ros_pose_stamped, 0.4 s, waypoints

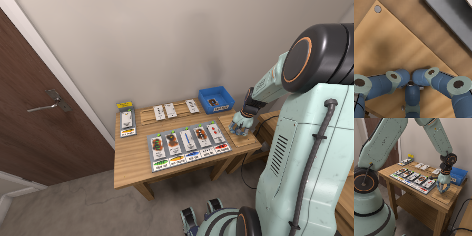R 357 -242 10, 0 0 -100, 98 22 0, 7, tips 0 -13 145, 9 3 145, -11 6 146. Base. Head -16 50. Camera 48 189 621, 62 -18 -77, -28 -96 0
pose: {position: {x: 0.3571, y: -0.2417, z: 0.0098}, orientation: {x: 0.626, y: 0.780, z: 0.001, w: 0.002}}
gripper: {position: 0.0071}
thumb: {thumb_x: 0.0000, thumb_y: -0.0132, thumb_z: 0.1448}
index: {index_x: 0.0086, index_y: 0.0032, index_z: 0.1450}
middle: {middle_x: -0.0109, middle_y: 0.0056, middle_z: 0.1457}
base: {forward: 0.0000, left: 0.0000, turn_left: 0.000}
head: {pan: -0.279, tilt: 0.872}

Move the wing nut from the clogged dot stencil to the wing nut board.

pose: {position: {x: 0.3571, y: -0.2417, z: 0.0107}, orientation: {x: 0.626, y: 0.780, z: 0.001, w: 0.002}}
gripper: {position: 0.0060}
thumb: {thumb_x: 0.0000, thumb_y: -0.0142, thumb_z: 0.1448}
index: {index_x: 0.0097, index_y: 0.0032, index_z: 0.1452}
middle: {middle_x: -0.0119, middle_y: 0.0066, middle_z: 0.1457}
base: {forward: -0.0001, left: 0.0001, turn_left: 0.000}
head: {pan: -0.281, tilt: 0.870}
